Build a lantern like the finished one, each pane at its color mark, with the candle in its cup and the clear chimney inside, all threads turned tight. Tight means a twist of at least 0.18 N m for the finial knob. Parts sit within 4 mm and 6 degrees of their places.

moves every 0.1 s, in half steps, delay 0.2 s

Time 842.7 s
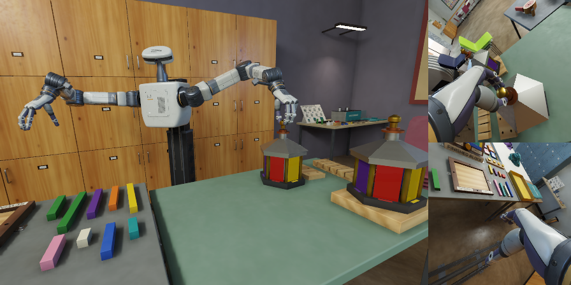C513 R307524472500600500465500406096t515488623i521606624m504606625r487607622l472604602e282492570 L572528465500600501460499592023t515473624i523435625m506436625r490458556l478459551e546462566

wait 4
Lt500494499i500502500m500502500
Lt499500500i500501500m500501500
Lt500502500i500498500m500498500
Lt500504500i500496500m500496500
Lt500510500i500489500m500488500r500501502l500501501
Lr500502506l501503503
Lt500506500r500501505l501502505
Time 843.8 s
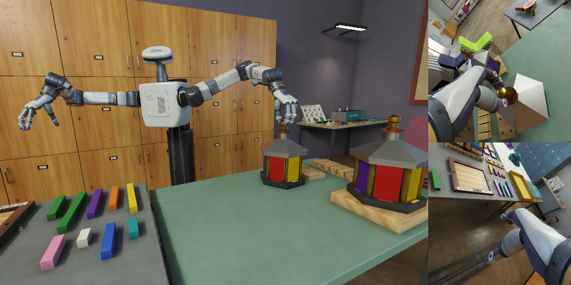C513 R307524472500600500465500406096t515488623i521606624m504606625r487607622l472604602e282492570 L572528465500600501460499592033t515478625i524430625m506430625r490458556l478459551e546462566

Lt500501500i500498500m500498500
Lr500500502l500500502
Lr500500502l500500502
hold
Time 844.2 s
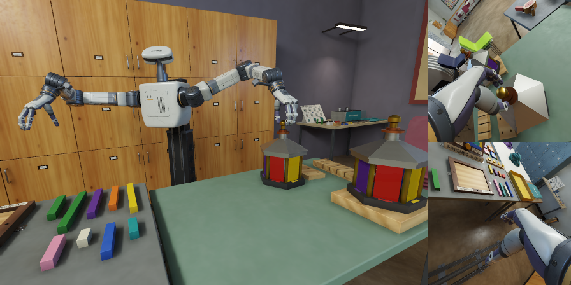C513 R307524472500600500465500406096t515488623i521606624m504606625r487607622l472604602e282492570 L572528465500600501460499592045t515483625i524423625m506423625r490459563l478461557e546462566

Lr500500502l501500502
L499498501r500500502l501500502
L497492503r500500502
L497490503499482499500r500500502l500500502
L499494501499452499500l500500501
L500498500499444499500r500501501
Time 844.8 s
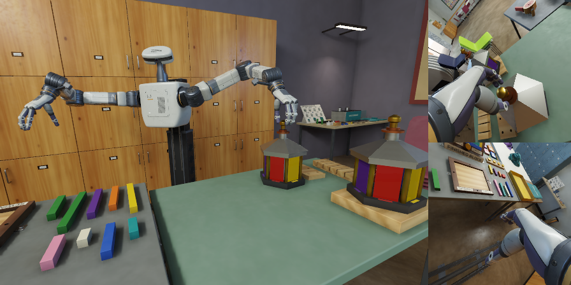C513 R307523472500600500465500406096t515488623i521606624m504606625r487607622l472604602e282492570 L572527466500600501457499590045t515483625i524423625m506423625r490459565l479461559e545460566

L499500499
L499500499499488501500
hold
hold
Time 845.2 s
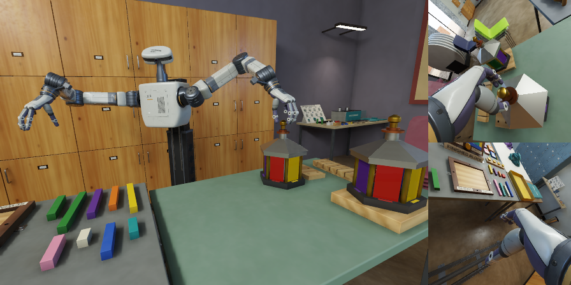C513 R307524472500600500465500406096t515488623i521606624m504606625r487607622l472604602e282492570 L571527465500600500436500577045t515483625i524423625m506423625r490460566l479461560e542452562

hold
hold
hold
hold
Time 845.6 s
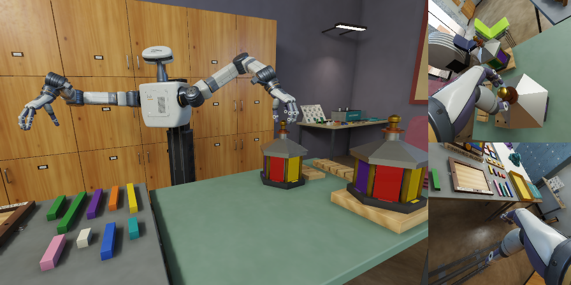C513 R307524472500600500465500406096t515488623i521606624m504606625r487607622l472604602e282492570 L571527466500600500436500577045t515483625i524423625m506423625r490460566l479461560e542452562

hold
hold
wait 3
L500502500t500494500i500505500m500505500
hold
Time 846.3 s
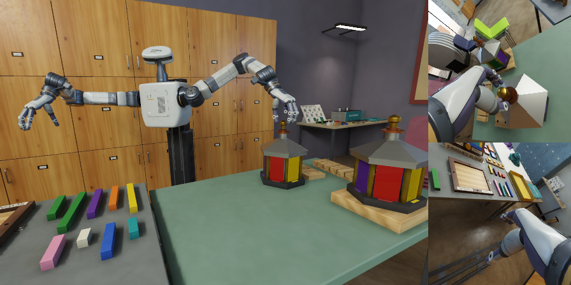C513 R307524472500600500465500406096t515488623i521606624m504606625r487607622l472604602e282492570 L571527466500600500436500577045t515483625i524423625m506423625r490460566l479461560e542453562

L500504500i500505500m500505500
L500504500t500495500i500505500m500505500
L500504500t500495500i500505500m500505500
Lt500495500i500505500m500505500
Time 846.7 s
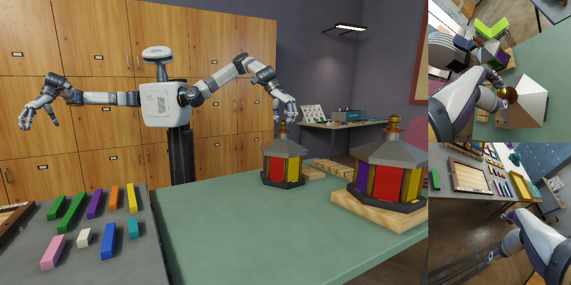C513 R307524472500600500465500406096t515488623i521606624m504606625r487607622l472604602e282492570 L571527466500600500436500577033t515477625i524429625m506429625r490460566l479461560e542453562

L500502500t500495500i500505500m500505500
Lt500495500i500505500m500501500
L500502500t500495499i500502500m500502499
Lt501488496i499505498m500506497r500499498l500499498
Lt502481494i498509497m499510496r500500497l501500497
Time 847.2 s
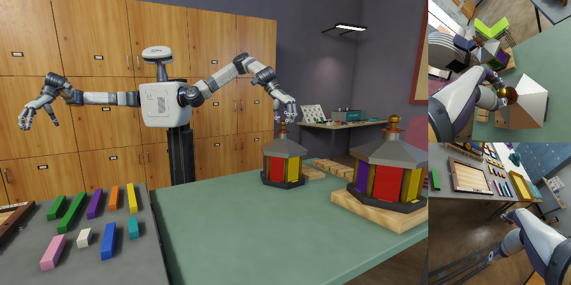C513 R307524472500600500465500406096t515488623i521606624m504606625r487607622l472604602e282492570 L571528466500600500436500577025t515473625i524434626m506432626r490460566l479461560e542453562

L500500500500504500500t502480493i498510497m499510496r500500497l501499497
L500500500500530500500m500510497r500500497l501499497
L500500500500560500500i499510497m500510497r500500497
L503500500500580500500t501481494r500500497l500500498
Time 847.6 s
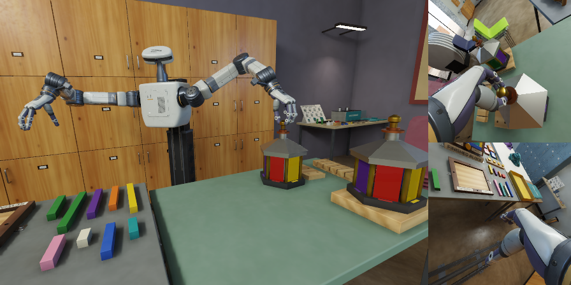C513 R307524472500600500465500406096t515488623i521606624m504606625r487607622l472604602e282492570 L571528466500600500441500580022t515471624i524434625m506434625r490460563l479460556e543454563

L503500500500588500500r500500497l500500498
L501500499500590500500
L500500500501596499500r500499497l500499498
L500500500500604497500
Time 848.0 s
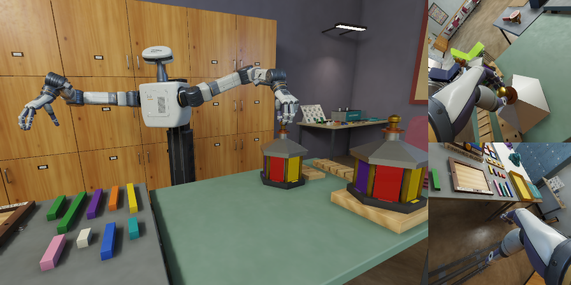C513 R307523472500600500465500406096t515488623i521606624m504606625r487607622l472604602e282492570 L572528466499600500491500600022t516471624i524434625m506434625r490460559l479460554e550473568

L501500499499614499500
L501500499500620500500r500499498l500499498
L501500499500622500500
L500502497501624499500
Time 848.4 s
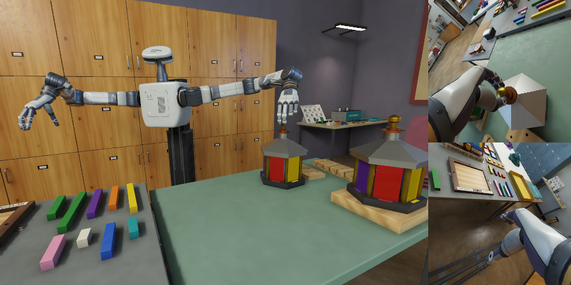C513 R307523472500600500465500406096t515488623i521606624m504606625r487607622l472604602e282493570 L572528466500600500559500581022t516471624i524435625m506434625r490459557l478459552e554487555

L499502499500606500500r500498499
L499502501501564499500
L500502503501524499500
hold
